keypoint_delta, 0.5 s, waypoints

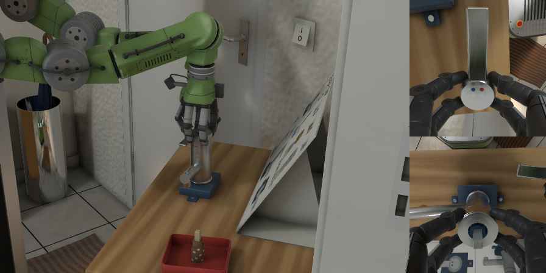R 2 631 1322, 0 100 0, 29 0 96, 31, tips 19 -23 146, 18 24 146, -18 25 146, -18 -25 146. L -7 712 1499, 0 100 0, -90 0 43, 25, tips 19 20 146, 18 -21 146, -18 -21 145, -18 21 145. Camera 777, 1 43 90, 100 -2 0

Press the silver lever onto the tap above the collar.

R500499499497499496501500504t500497500i500503501m500503500r500498500 L500499500513501493486501506t500480491i500530486m500528487r500471487
